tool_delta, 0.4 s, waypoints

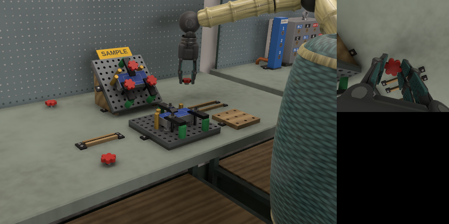R 91 392 1421, 0 100 -1, 100 0 -3, 37. Base. Camera 489, 1 36 93, 100 -3 0

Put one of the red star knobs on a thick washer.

R354510487500499451463 B500500500
